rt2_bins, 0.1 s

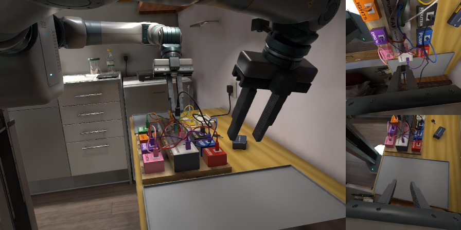R 561 -375 210, -18 39 -90, 98 4 -18, 46. L 482 -47 193, -6 -53 -85, 100 -2 -5, 14. Base. Camera 334 -862 400, 16 95 -26, 98 -18 -6

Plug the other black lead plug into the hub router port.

0 128 128 128 128 128 128 163 129 128 115 127 127 128 254 128 128 128
